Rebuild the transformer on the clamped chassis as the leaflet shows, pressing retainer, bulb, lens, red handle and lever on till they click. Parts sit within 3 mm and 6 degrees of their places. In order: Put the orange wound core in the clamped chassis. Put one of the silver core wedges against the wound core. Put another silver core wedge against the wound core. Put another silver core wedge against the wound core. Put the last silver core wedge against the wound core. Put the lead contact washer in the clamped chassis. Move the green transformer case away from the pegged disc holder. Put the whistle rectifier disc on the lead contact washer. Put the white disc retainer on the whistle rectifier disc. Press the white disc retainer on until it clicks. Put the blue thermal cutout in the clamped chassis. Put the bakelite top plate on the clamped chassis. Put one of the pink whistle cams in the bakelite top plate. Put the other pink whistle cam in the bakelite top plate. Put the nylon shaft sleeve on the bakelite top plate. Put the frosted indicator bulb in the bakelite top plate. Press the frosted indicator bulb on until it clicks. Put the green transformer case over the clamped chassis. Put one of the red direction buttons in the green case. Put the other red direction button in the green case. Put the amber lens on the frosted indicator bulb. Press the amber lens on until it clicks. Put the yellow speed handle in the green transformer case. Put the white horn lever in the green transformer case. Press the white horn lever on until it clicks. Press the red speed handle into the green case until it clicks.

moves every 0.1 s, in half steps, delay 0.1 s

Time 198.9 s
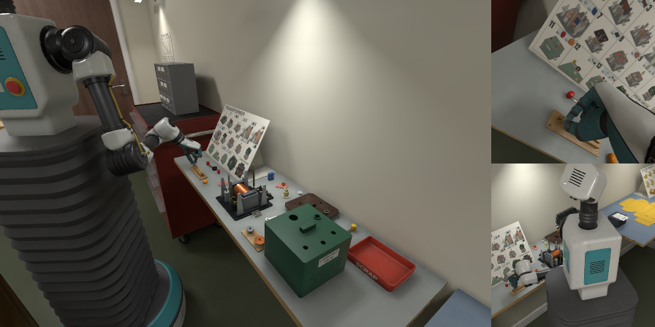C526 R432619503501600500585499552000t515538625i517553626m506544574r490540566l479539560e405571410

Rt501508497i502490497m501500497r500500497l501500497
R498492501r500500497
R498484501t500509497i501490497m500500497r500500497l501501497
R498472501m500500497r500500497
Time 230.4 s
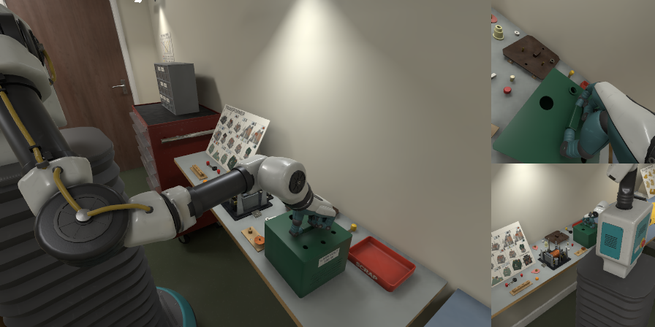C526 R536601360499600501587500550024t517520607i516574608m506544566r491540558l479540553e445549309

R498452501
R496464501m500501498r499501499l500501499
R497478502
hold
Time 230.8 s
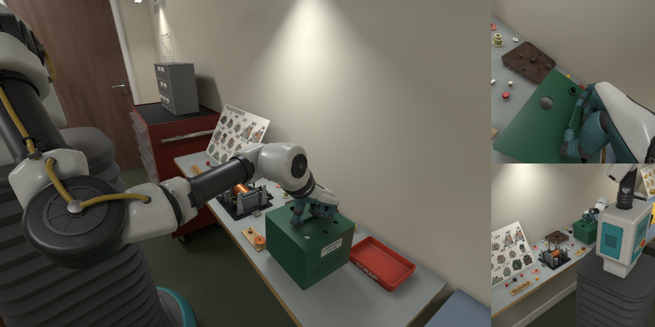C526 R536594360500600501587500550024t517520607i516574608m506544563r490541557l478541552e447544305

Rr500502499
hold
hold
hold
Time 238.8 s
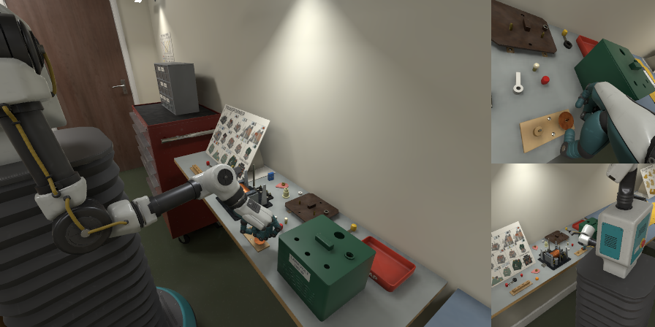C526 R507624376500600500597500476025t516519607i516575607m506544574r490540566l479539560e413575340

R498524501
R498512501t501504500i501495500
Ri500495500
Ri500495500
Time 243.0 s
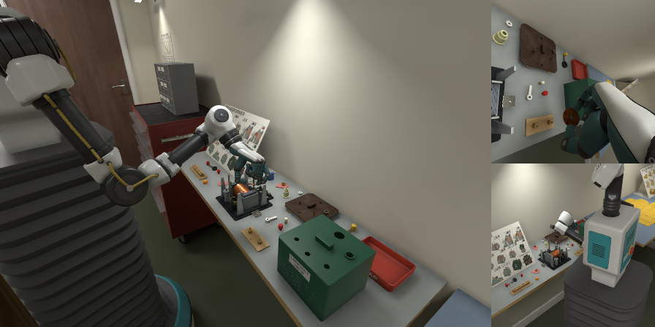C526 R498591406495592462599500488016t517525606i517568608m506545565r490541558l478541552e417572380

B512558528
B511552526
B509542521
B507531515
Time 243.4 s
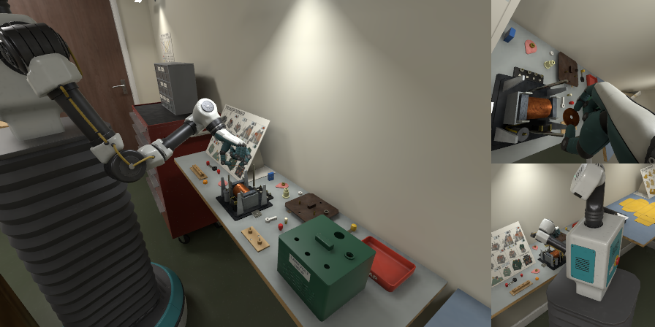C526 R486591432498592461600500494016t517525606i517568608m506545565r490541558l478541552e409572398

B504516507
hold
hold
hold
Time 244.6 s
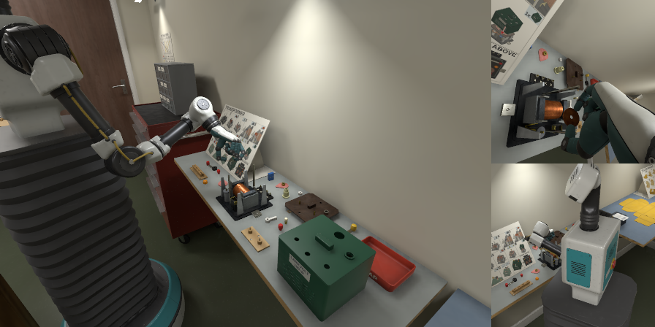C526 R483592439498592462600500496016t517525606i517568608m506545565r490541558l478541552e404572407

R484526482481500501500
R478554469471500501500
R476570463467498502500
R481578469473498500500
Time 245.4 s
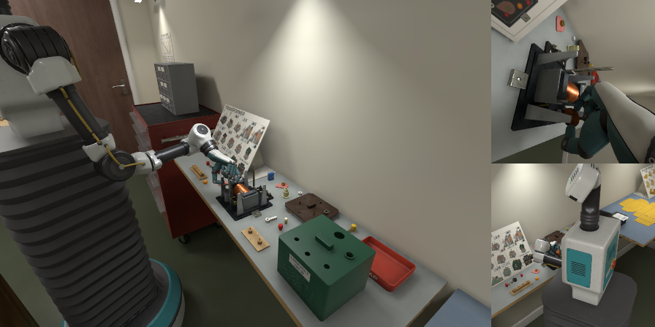C526 R478613430498580440600501497016t517525606i517568608m506545565r490541558l478541552e395575407

hold
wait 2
R498500501
R498504501
R498506501
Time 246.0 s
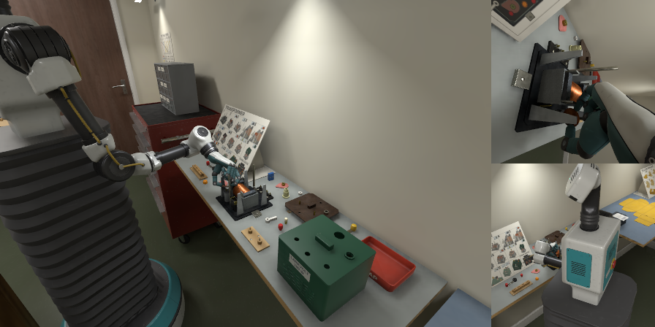C526 R478614431498580440600501497016t517525606i517568608m506545565r490541558l478541552e395575407

R498506501
R497504500
R497504500
R499504498
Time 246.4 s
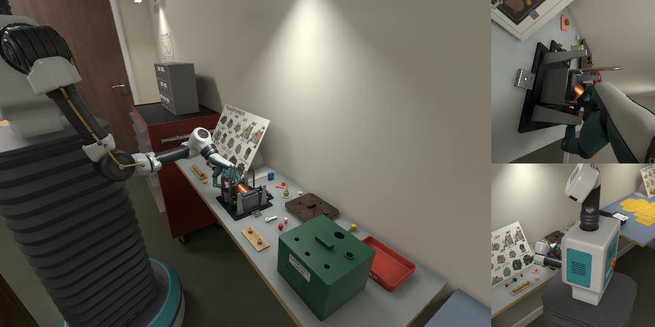C526 R478616431498580440600501497016t517526606i517568608m506545565r490541558l478541552e395575407

R499504498
R497500500500502500500
R498496501500500500500
hold
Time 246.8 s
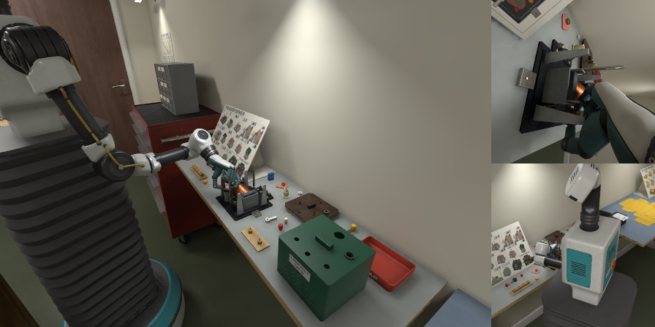C526 R478617430498580440600500497016t517526606i517568608m506545565r490541558l478541552e395575407

hold
hold
hold
hold
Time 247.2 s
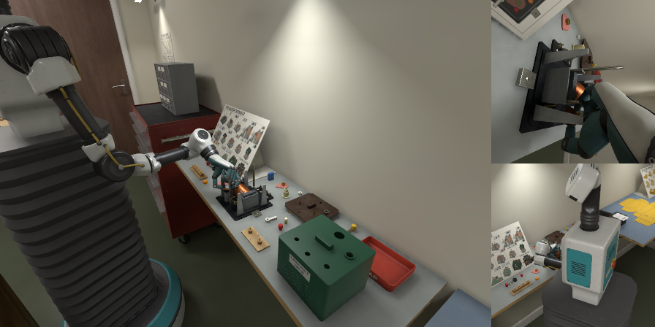C526 R478616430498580440600501497016t517526606i517568608m506545565r490541558l478541552e395575407

R498498501t500501500r499501500
R498500501500502500500l500500501
R498502501t499500500i501497499m500499501r500500501
R498504501m500499502r500499502l501500502
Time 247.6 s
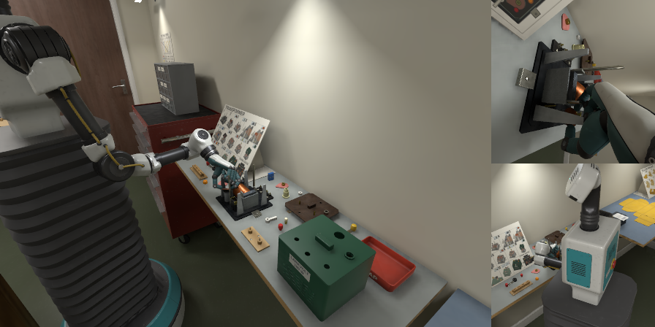C526 R478617430498580440600500497016t517525607i517567608m506545565r490542558l478541552e395575407

Rt500500499m500499503r500499502l501499502
R498500501i500498499m500500503r500500502
R498500501r500500502l500500502
Rt501500500m500500502l500500502
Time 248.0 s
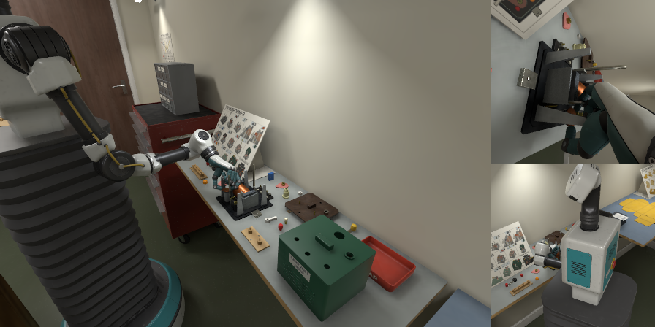C526 R478617430498580440600500497016t516525606i517567607m506544568r490541560l479540554e395575407

Rr500500502
hold
Rm500500501l500500501
hold
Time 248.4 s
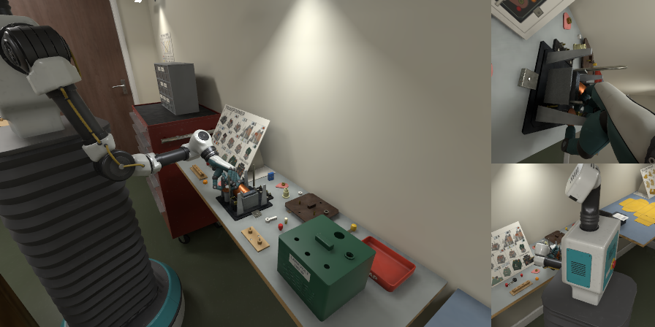C526 R478618431498580440600500497016t516524607i517567607m506544570r490541562l479540556e395575408

Ri500499500
hold
Rt500499500i500501500m500500499
Rt500496501i500503500
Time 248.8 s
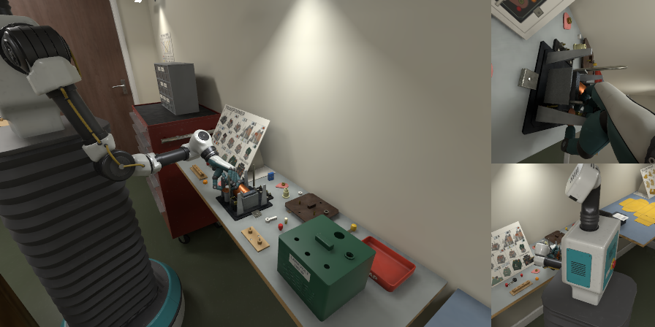C526 R478618431498580440600501497016t517524607i517567608m506544570r490541563l479540556e395575408

R500496500t499496500i499504500
R500488500t499498500
R500476500
R500454500l500500499
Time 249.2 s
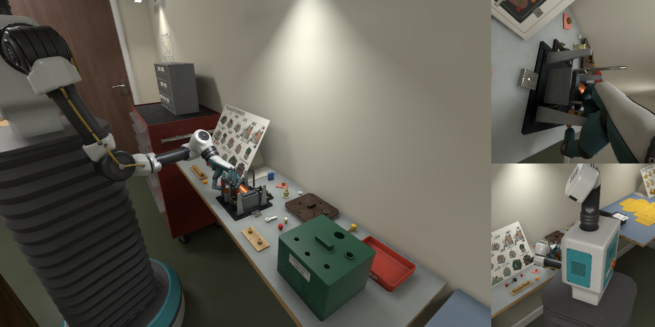C526 R478617431497580440600501497022t516521607i517571608m506544569r490541563l479540557e395575408

R498436501
R498434501
R497448500t501500500i500501500m500500502r500500501l500500501
R497468500m500500503r500500502l500500502
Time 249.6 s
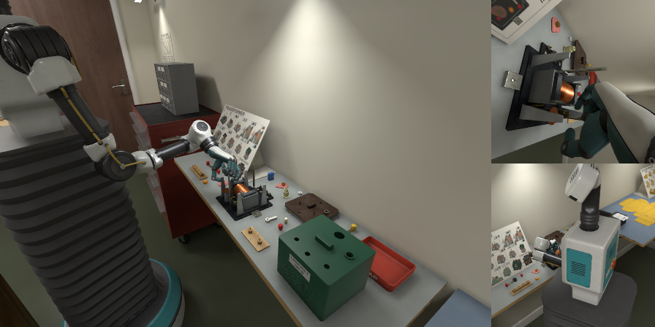C526 R478606431498580440600500497022t516521607i517571608m506543570r490541563l478540556e397574407

Ri500501500m500500503
Rm500500503r500500502l500500502
Rr500499501
Rr500499501
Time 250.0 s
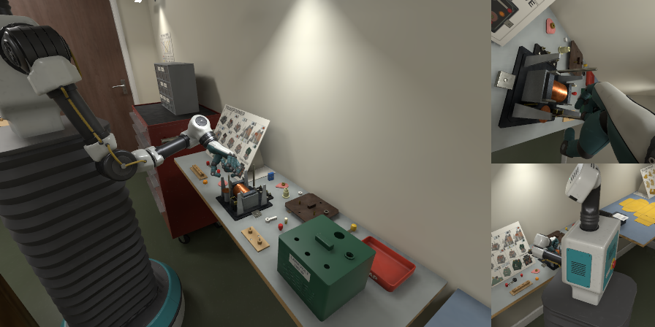C526 R478603430497580440600501496022t517521607i517572608m506543574r490540565l478540559e397574407

Rt500500501i499501502
Rt501496508i499508510
Rt501484515i498520516
Rt501474515i499526513
Rt498473507i501519505l501499501
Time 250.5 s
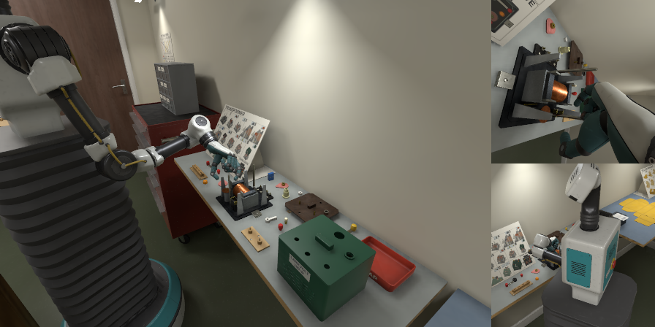C526 R478603430497580440600501496050t518504623i514595625m506543574r490540566l478540559e397574407

Rt498485501i501511499
Rt498493499
hold
hold
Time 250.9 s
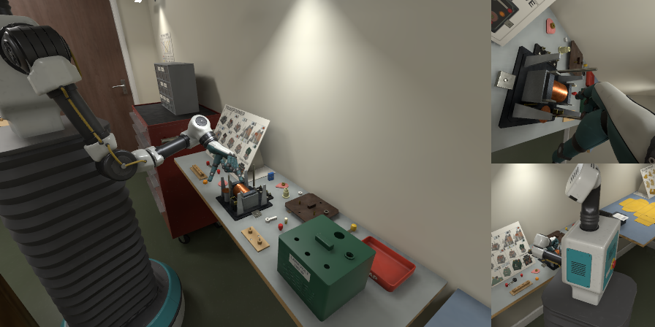C526 R478603430497580440600501496071t515488623i515605624m506543574r490540566l479539560e397574407

R506486498504502499500t500511501i500489501
R513474494510504497500t500516501
R525452487519510496500t500514501i500486501
R532438480527514496500t500512500i500487500
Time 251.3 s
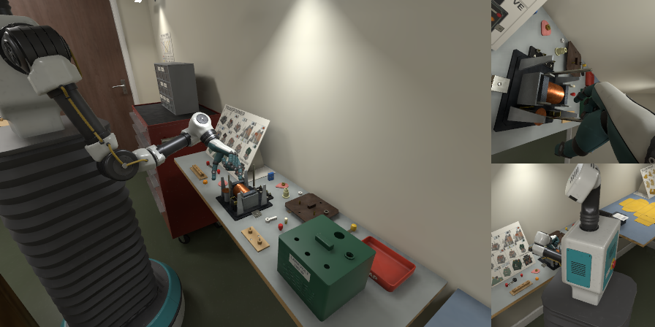C526 R480600430497583444600500495053t515501624i515594625m506543574r490540566l479539560e399574405

R541426478532516497500t500513500i500487500
R538430478530516498500t500512500i500489500
R528444485523512498500t500511500i500488500
R517462490515508497500t500509500i500488500
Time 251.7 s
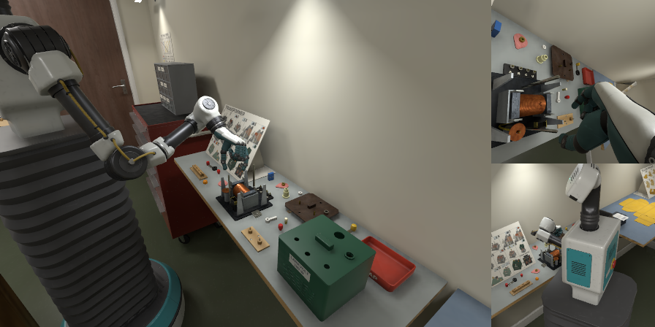C526 R488588426494593463599500484030t515516625i515578625m506543574r490540566l479539560e411568395

R507478495t500509500i500495500
R500490500503502500500t500503500i500495500
Rt500503500
R498498501t500501499m500500499l500500499
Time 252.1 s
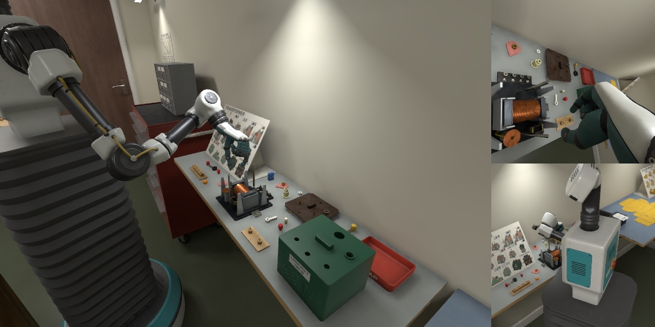C526 R490585425493594468598501481017t515524625i515569626m506543574r490540566l479539560e416565391

Rt500501500m500501500l500501500
Rt500501500m500500501 B503499504
Rm500500501 B512495514
B524491527
Rl500499500 B533487538
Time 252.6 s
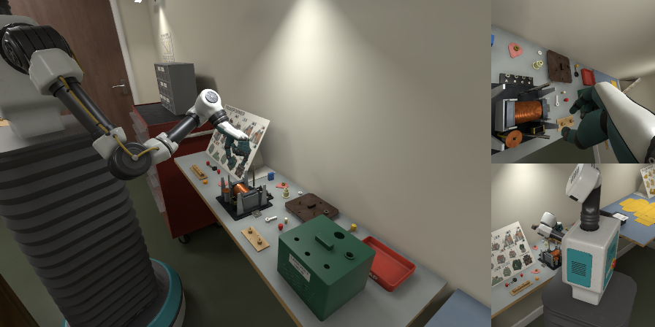C526 R490584428494595468599500483015t516526625i516567626m506543574r490540566l479540560e418565393

B538486544
B536486542
B529489534
B518493521
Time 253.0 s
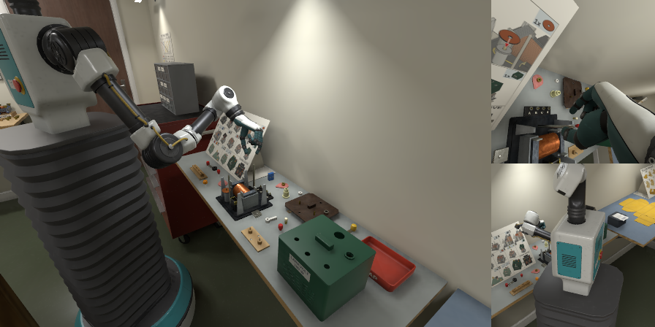C526 R506585458497594467600501495015t516526625i516567626m506543574r490540566l478539560e438565415

hold
hold
hold
hold
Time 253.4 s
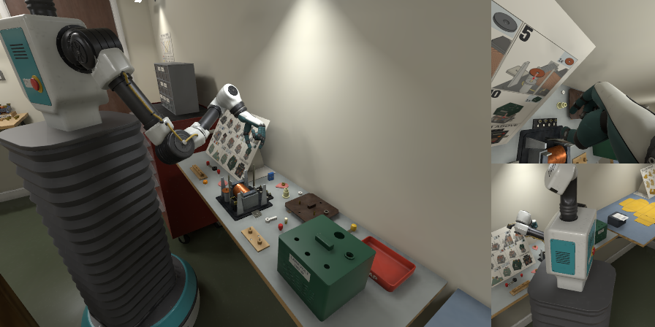C526 R506584463499594467600501498014t516526625i516567626m506543574r490540566l478539560e440565416

hold
hold
hold
hold
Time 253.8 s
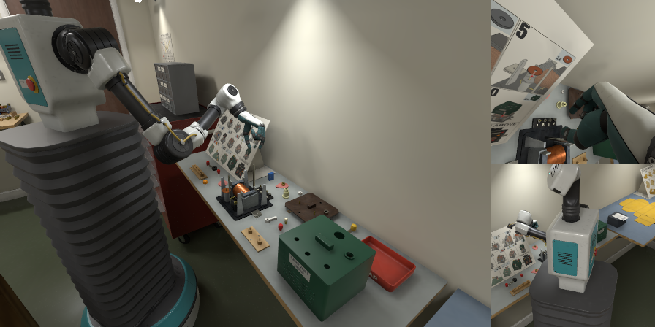C526 R507585463499594467600501498014t516526625i516567626m506543574r490540566l478539560e440565417

hold
hold
R510504493504502499500
R526512484509504499500
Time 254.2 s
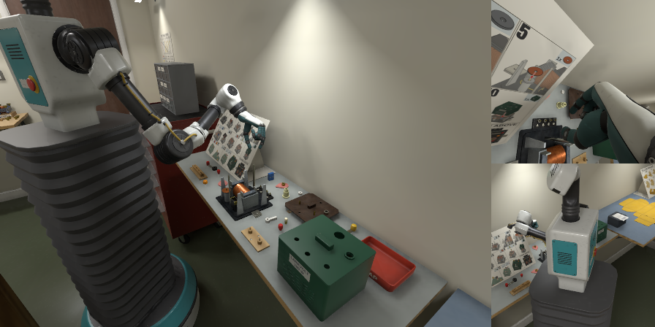C526 R507585463499594467600501498014t516526625i516567626m506543574r490540566l478539560e440565417

R548526471516508498500
R565536461522512497500
R578542452525514497500
R582544449528514498500
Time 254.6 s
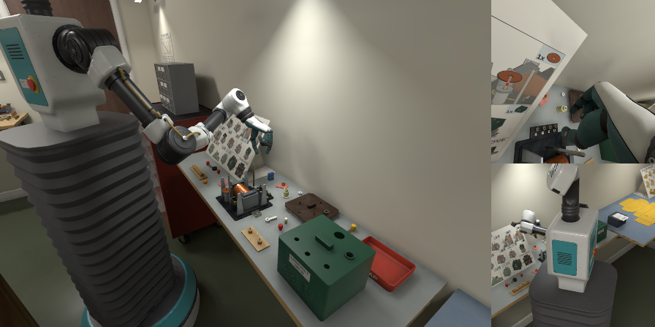C526 R515590458498597476600500493014t516526625i516567626m506543574r490540566l478539560e446559406

R581548452529514496500
R582554457527514496500
R579562466523512494500
R575570474518508494500
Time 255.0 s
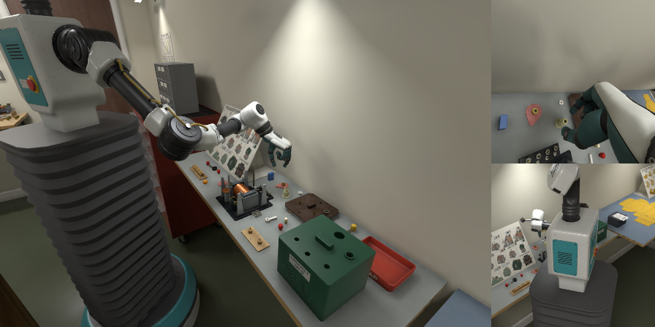C526 R535602448498600497598501482014t516526625i516567626m506543574r490540566l478539560e453550397

R568574481514506495500
R561570486512506496500
R546556492509506496500
R529536496507504495500
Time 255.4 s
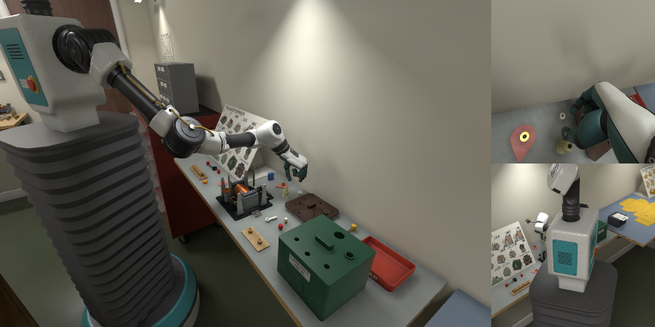C526 R547615445500600506597501478014t516526625i516567626m506543574r490540566l478539560e453553406

R512516499
hold
hold
hold
